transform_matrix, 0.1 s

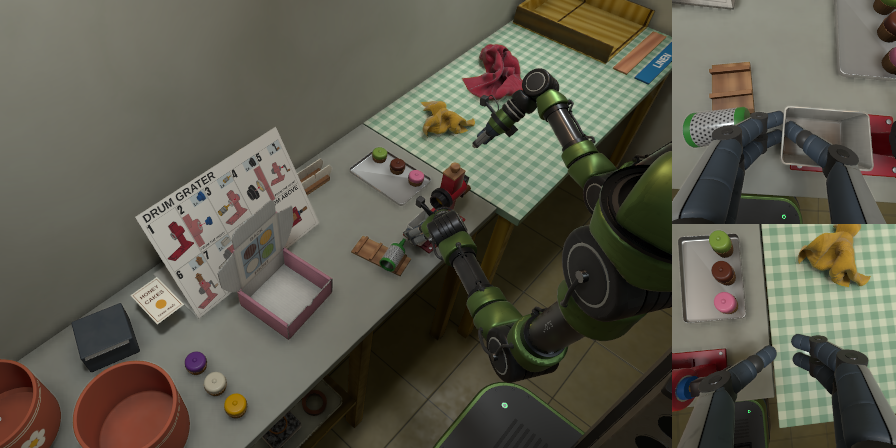R 597 -394 167, 42 -7 -90, -1 -100 8, 16, tips 0 -17 145, 12 17 146, -12 17 147. L 565 -72 66, 58 0 -82, 0 -100 0, 0, tips 0 8 145, 12 -7 146, -12 -7 146. Base. Camera 72 757 1232, 44 -46 -77, -72 -69 1
right matrix: 0.908 -0.014 0.419 0.597 0.019 -0.997 -0.075 -0.394 0.419 0.076 -0.905 0.167; gripper: 0.016; thumb: 0.000 -0.017 0.145; index: 0.012 0.017 0.146; middle: -0.012 0.017 0.147
left matrix: 0.816 -0.001 0.579 0.565 -0.001 -1.000 -0.001 -0.072 0.579 0.000 -0.816 0.066; gripper: 0.000; thumb: 0.000 0.008 0.145; index: 0.012 -0.007 0.146; middle: -0.012 -0.007 0.146
base: 0.000 0.000 0.000

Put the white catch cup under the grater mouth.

left matrix: 0.816 -0.003 0.578 0.565 -0.001 -1.000 -0.005 -0.075 0.578 0.003 -0.816 0.064; thumb: 0.000 -0.003 0.139; index: 0.012 0.001 0.142; middle: -0.012 0.002 0.142
